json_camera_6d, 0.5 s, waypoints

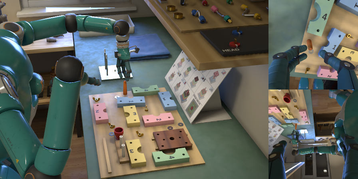R -193 -15 1077, -12 16 98, -99 9 -13, 126, tips 0 -75 146, 12 74 147, -12 74 147. L -44 -64 1581, 6 91 41, 43 35 -83, 30, tips 0 24 146, 12 -23 147, -12 -23 147. Base. Camera 877, 0 -86 -52
{"right": {"position": [-0.193, -0.015, 1.077], "rotation": [0.109, 0.984, -0.144, -0.987, 0.090, -0.130], "gripper": 0.126, "thumb": [0.000, -0.075, 0.146], "index": [0.012, 0.074, 0.147], "middle": [-0.012, 0.074, 0.147]}, "left": {"position": [-0.044, -0.064, 1.581], "rotation": [0.902, -0.224, 0.370, 0.429, 0.346, -0.834], "gripper": 0.030, "thumb": [0.000, 0.024, 0.146], "index": [0.012, -0.023, 0.147], "middle": [-0.012, -0.023, 0.147]}, "base": [0.000, 0.000, 0.000]}

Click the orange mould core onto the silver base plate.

{"right": {"position": [-0.193, -0.015, 1.077], "rotation": [0.109, 0.984, -0.144, -0.987, 0.090, -0.130], "gripper": 0.126, "thumb": [0.000, -0.075, 0.146], "index": [0.012, 0.074, 0.147], "middle": [-0.012, 0.074, 0.147]}, "left": {"position": [-0.045, -0.019, 1.610], "rotation": [0.901, -0.226, 0.370, 0.429, 0.346, -0.834], "gripper": 0.030, "thumb": [0.000, 0.025, 0.146], "index": [0.012, -0.023, 0.147], "middle": [-0.012, -0.023, 0.147]}, "base": [0.000, 0.000, 0.000]}
